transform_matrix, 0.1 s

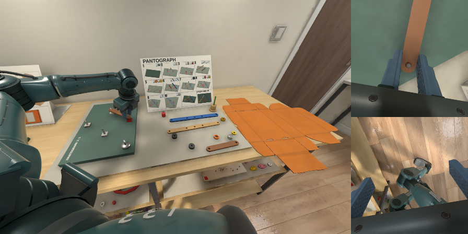R 248 -431 112, 0 0 -100, -84 -55 0, 110. L 442 449 65, 2 35 -94, 100 -8 0, 22. Base. Camera 108 34 428, 72 31 -63, 40 -92 0
right matrix: 0.548 -0.837 0.001 0.248 -0.837 -0.548 0.002 -0.431 -0.001 -0.002 -1.000 0.112; gripper: 0.110
left matrix: 0.075 0.997 0.024 0.442 0.934 -0.078 0.348 0.449 0.349 -0.004 -0.937 0.065; gripper: 0.022
base: 0.000 0.000 0.000

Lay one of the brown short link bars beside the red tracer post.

right matrix: 0.548 -0.837 0.001 0.247 -0.837 -0.548 0.002 -0.431 -0.001 -0.002 -1.000 0.112
left matrix: 0.075 0.997 0.023 0.443 0.934 -0.078 0.349 0.448 0.350 -0.005 -0.937 0.064; gripper: 0.012
